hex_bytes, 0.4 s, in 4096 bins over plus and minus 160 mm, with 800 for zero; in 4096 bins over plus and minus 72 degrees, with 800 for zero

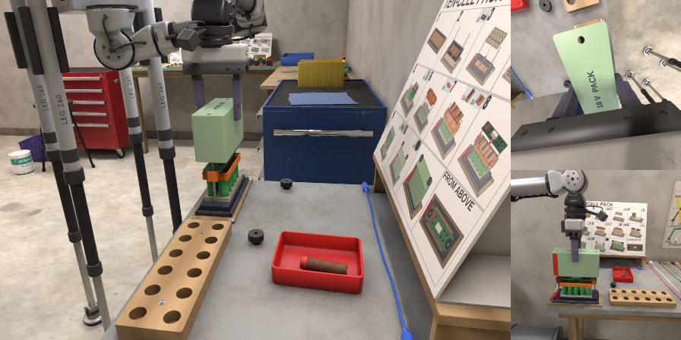R -71 148 661, 0 100 0, -99 0 16, 57. Camera 327, -1 37 93, 100 3 0

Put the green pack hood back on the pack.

7FF803844800800800854
